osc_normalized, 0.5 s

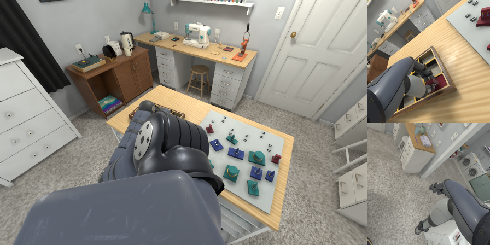R 496 -113 1293, 0 0 -100, 100 0 0, 96, tips 15 -12 123, 21 106 124, 4 106 125, -13 107 122, -28 104 102. L 74 675 921, 1 1 -100, -60 -80 -1, 8, tips 15 -36 124, 24 -58 126, 6 -59 125, -10 -42 56, -22 -41 51. Base. Head 79 46. Camera 65 79 1541, 13 68 -72, 98 -19 0

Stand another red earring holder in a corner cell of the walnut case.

[0.000, 0.000, 0.000, 0.000, 0.000, 0.000, -1.00, 0.000, 0.000, 0.000, 0.000, 0.000, 0.000, 0.000, 0.000, 0.000, 0.000, 0.000, 0.000, 0.000, 0.000, 0.000, 0.000, 0.001, -0.061, 0.000, 0.000, 0.000, 1.00, 0.000, 0.000, 0.000, 0.000, 0.000, 0.000, 0.000, 0.000, 0.000, 0.000, 0.000, 0.000, 0.000, 0.000, 0.000, 0.000, 0.000, 0.000, 0.000, 0.000]
